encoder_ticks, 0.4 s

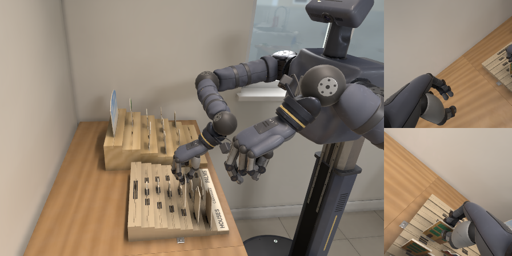R joints 79 6 -92 89 38 -90 94, 567 59 986, 6 -2 -100, 98 -16 6, 0, tips 15 39 124, 24 52 125, 7 52 125, -10 43 56, -22 42 51. L joints 87 72 -61 107 81 -82 24, 529 351 1202, 0 0 -100, -99 17 0, 19, tips 15 -30 124, 24 -64 125, 7 -64 125, -10 -40 66, -21 -39 60. Torso joints 761. Base. Camera 807 781 1549, -30 -84 -45, -95 31 6
2941,2121,1005,3063,2481,1028,3116,0,15,39,124,24,52,125,7,52,125,-10,43,56,-22,42,51,3032,2862,1358,3263,2967,1119,2326,19,15,-30,124,24,-64,125,7,-64,125,-10,-40,66,-21,-39,60,761,0,0,2048

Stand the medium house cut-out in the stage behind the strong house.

2910,2101,989,3034,2449,1050,3129,0,17,54,118,21,45,122,5,44,121,-10,44,55,-21,41,52,3032,2862,1358,3263,2968,1119,2325,19,15,-30,124,24,-63,125,7,-64,125,-10,-40,66,-22,-39,59,761,0,0,2048
